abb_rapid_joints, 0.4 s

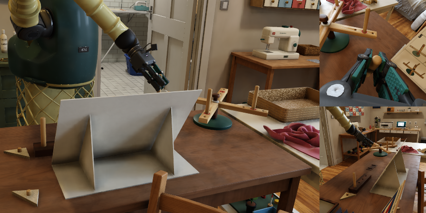R joints 135 23 37 121 42 39 112, 780 -41 188, 75 19 -64, 25 -97 0, 15. Torso joints 577. Camera 1692 -1020 567, -64 69 -33, 71 70 8
MoveAbsJ [135.2,23.1,36.6,121.3,42.2,38.7,111.9], vmax, fine, tool0;
g_MoveTo 14.6;
Set_torso [577.0];

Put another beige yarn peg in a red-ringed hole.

MoveAbsJ [133.2,16.8,40.3,115.2,42.5,29.8,107.6], vmax, fine, tool0;
g_MoveTo 0.0;
